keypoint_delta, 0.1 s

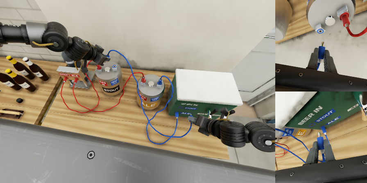R 282 633 210, -27 81 52, 86 45 -25, 15. L -172 504 519, 34 76 56, -72 -17 67, 16. Base. Camera 1599, 0 86 51, 100 0 0

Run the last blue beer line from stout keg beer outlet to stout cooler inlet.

R478524497514504500489489511 L503524506524482505505474528 B500500500
